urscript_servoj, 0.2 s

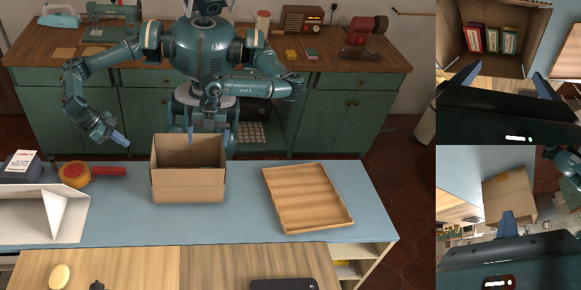R joints 70 57 -62 86 119 -80 -66, 500 -227 208, 0 71 -71, -100 0 0, 0. L joints 96 24 -82 92 86 -97 69, 499 68 251, 18 1 -98, -1 100 1, 110. Torso joints 452. Base. Camera 1347 113 1056, -72 -1 -69, -7 100 6
servoj([1.2137, 1.0029, -1.0905, 1.5017, 2.0760, -1.3902, -1.1464]) # right
rq_move(255) # right
servoj([1.6753, 0.4147, -1.4304, 1.6107, 1.5026, -1.6899, 1.2008]) # left
rq_move(1) # left
set_torso([0.452])
set_base([0.000, 0.000, 0.0000])

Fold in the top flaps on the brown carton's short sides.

servoj([1.2140, 1.0028, -1.0907, 1.5030, 2.0752, -1.3890, -1.1449]) # right
set_base([0.005, -0.024, 0.0820])
